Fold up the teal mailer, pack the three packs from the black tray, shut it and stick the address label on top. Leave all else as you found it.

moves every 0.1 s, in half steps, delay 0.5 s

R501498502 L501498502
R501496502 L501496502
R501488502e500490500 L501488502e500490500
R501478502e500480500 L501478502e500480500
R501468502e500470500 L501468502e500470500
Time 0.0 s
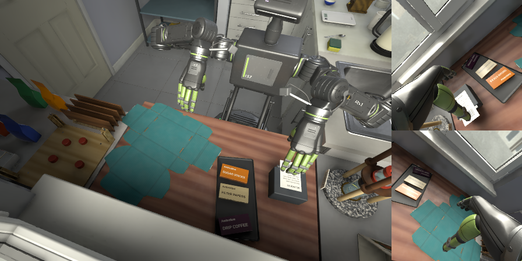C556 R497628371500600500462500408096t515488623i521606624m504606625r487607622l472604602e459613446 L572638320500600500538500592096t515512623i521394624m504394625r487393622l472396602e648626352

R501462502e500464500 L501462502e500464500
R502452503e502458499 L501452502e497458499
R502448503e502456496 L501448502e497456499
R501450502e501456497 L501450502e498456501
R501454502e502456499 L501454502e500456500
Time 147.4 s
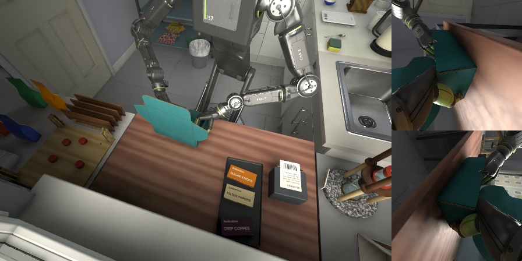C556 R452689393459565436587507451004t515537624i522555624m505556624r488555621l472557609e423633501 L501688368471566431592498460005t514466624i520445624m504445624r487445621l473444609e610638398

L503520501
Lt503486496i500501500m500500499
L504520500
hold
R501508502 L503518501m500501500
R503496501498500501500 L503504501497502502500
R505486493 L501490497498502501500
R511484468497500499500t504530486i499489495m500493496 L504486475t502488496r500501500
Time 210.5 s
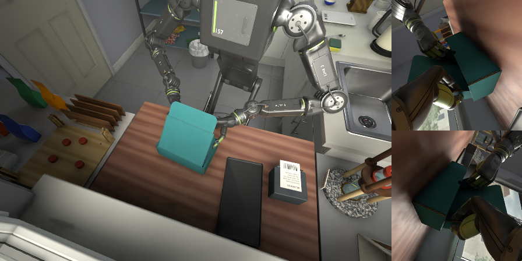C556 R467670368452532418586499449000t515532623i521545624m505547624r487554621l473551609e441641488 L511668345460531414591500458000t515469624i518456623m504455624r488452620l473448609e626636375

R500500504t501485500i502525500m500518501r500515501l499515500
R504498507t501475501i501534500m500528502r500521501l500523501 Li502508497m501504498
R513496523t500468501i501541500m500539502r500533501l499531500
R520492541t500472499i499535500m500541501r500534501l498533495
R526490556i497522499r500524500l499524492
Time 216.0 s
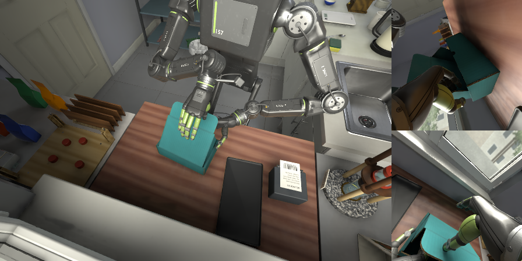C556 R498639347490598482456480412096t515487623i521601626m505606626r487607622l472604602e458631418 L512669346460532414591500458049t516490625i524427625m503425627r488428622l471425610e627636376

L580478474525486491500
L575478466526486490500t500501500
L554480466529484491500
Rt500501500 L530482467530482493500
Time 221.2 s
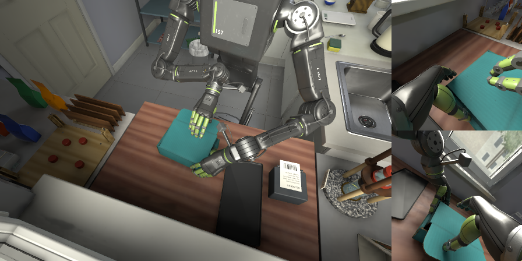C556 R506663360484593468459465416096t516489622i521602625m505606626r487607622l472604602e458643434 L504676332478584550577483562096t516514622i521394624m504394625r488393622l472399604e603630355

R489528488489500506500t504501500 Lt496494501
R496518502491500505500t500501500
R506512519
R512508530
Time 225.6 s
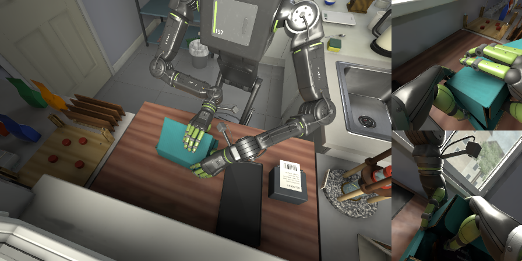C556 R498665343471577442467436431096t516492623i521606624m505606626r487607622l472603603e456641433 L504675332477584550577484562096t515509623i521394624m504394625r488393622l472396602e603630355

hold
hold
Li501503501
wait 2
Rl500499501
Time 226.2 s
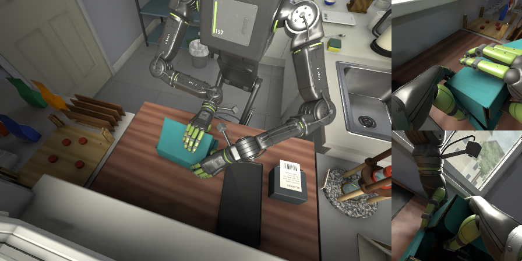C556 R498665343472577442467436431096t515492623i521606624m505606626r487607622l471607600e456641433 L504676332477584550577484562096t515509623i521395624m504394625r488393622l472396602e603630355

hold
Rl500498501 Li500502501
Rl501498501
Rl501498501
hold
Rl499502499
hold
Rl499503498
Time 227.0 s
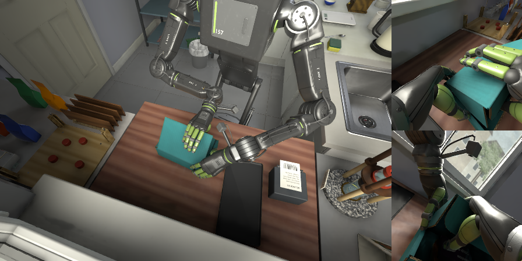C556 R498666343471577443467436431096t515491623i521606624m505606626r487607622l472603603e456641433 L504676332477584550577484562096t515509623i521394624m504394625r488393622l472396602e603630355

hold
hold
hold
Rl499503498
Rl499504498
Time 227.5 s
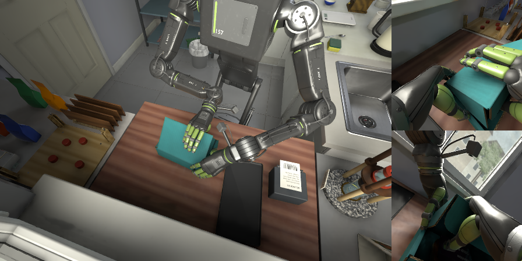C556 R498666343471577443467436431096t516491623i521606624m505606626r487607622l472604602e456641433 L504676332477584550577484562096t515509623i521394624m504394625r488393622l472396602e603630355

hold
Rl499504498
hold
hold
hold
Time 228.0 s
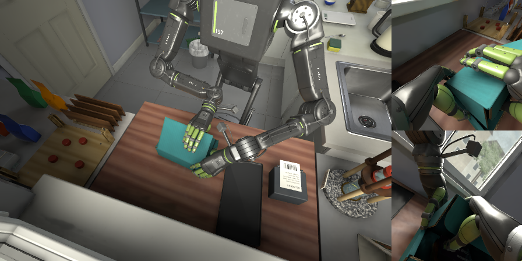C556 R498666343471577443467436431096t516491623i521606624m505606626r487607622l472603603e456641433 L504676332477584550577484562096t515509623i521394624m504394625r488393622l472396602e603630355

hold
Rl501500500
Rl501499500
Rl501499501
Rl500498501
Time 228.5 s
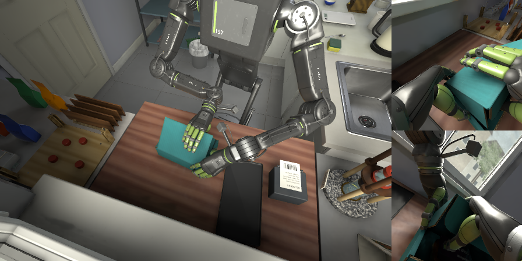C556 R498666343471577443466436431096t516491623i521606624m505606626r487607622l472606601e456641433 L504676332477584550577484562096t515509623i521394624m504394625r488393622l472396602e603630355

Rl500501500
Rl500500501
hold
Rl500497502
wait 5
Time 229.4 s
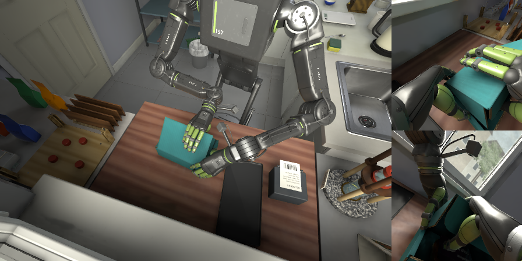C556 R498666343471577443467436431096t516491623i521606624m505606626r487607622l472604602e456641433 L504676332477584550577484562096t515509623i521394624m504394625r488393622l472396602e603630355

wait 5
Rl501500500
hold
hold
hold
hold
Rl499500500
hold
hold
R496496497489500504500
R494494494476500511500l500502499 Li499502500
R492492490469500515500
R492492490468500513500l500502499
R494494494477500508500
Li500499500
hold
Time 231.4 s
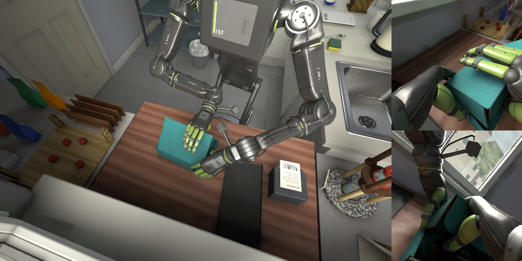C556 R497665342469573438468431435096t516491623i521606624m505606626r487607622l472603603e456642433 L504676332477584550577484562096t515509623i521394624m504394625r488393622l472396602e603630355

R498498501
Li501499500
hold
hold
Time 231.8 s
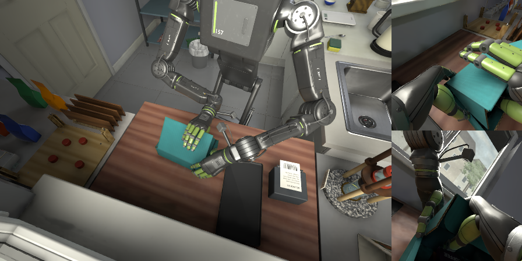C556 R496663340464558427475418448096t516491623i521606624m505606626r487607622l472605602e457643433 L504675332477584550577484562096t515510622i520396625m504394625r488393622l472396602e603630355

Rl500499501
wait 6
Rl499500500
Rt499501501
hold
hold
hold
Rl501499500
hold
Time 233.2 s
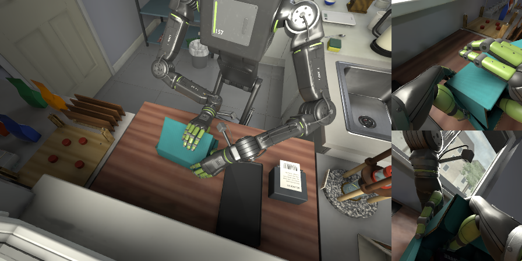C556 R496663340464558427475418448096t516491623i521606624m505606626r487607622l472604602e457643433 L504676332477584550577484562096t515509623i521394624m504394625r488393622l472396602e603630355

hold
Rl500502499
Rt500502500
hold
Rl500499501
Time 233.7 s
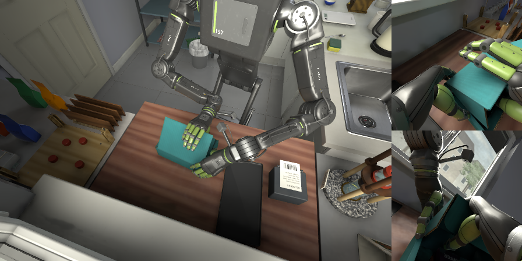C556 R496663340464558427475418448096t515490623i521606624m505606626r487607622l472604602e457643433 L504676332477584550577484562096t515509623i521394624m504394625r488393622l472396602e603630355

Rl500497501
Rl501495503
Rt500502501l501493504
Rt500502501l501494503
hold
Rt500502500l500499500 Li499500500
Rl500499500
